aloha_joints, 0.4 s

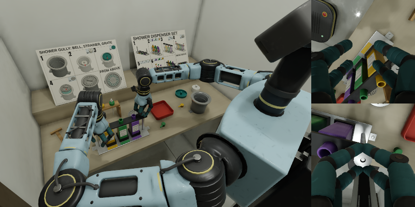R joints 78 9 -87 69 79 -87 151, 517 1 144, 0 0 -100, 0 -100 0, 0, tips 19 -6 130, 19 5 130, -19 6 130, -19 -7 130. L joints 68 53 -70 98 77 -93 -119, 495 261 170, 0 0 -100, 94 34 0, 31, tips 18 23 131, 19 -24 131, -19 -25 131, -19 24 131. Torso joints 803. Base. Camera 42 425 778, 51 -55 -66, -70 -71 6
[1.182, 0.932, -1.223, 1.703, 1.343, -1.627, -2.072, 0.28, 0.018, 0.023, 0.131, 0.019, -0.024, 0.131, -0.019, -0.025, 0.131, -0.019, 0.024, 0.131, 1.368, 0.157, -1.517, 1.212, 1.377, -1.518, 2.629, 0.00, 0.019, -0.006, 0.130, 0.019, 0.005, 0.130, -0.019, 0.006, 0.130, -0.019, -0.007, 0.130, 0.803, 0.000, 0.000, 0.000]

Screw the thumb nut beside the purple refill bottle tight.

[1.182, 0.931, -1.223, 1.702, 1.342, -1.627, -2.072, 0.28, 0.018, 0.024, 0.131, 0.019, -0.024, 0.131, -0.019, -0.024, 0.131, -0.019, 0.024, 0.131, 1.357, 0.156, -1.497, 1.208, 1.362, -1.531, 2.866, 0.00, 0.019, 0.000, 0.127, 0.019, -0.006, 0.125, -0.019, -0.004, 0.125, -0.019, 0.003, 0.126, 0.803, 0.000, 0.000, 0.000]
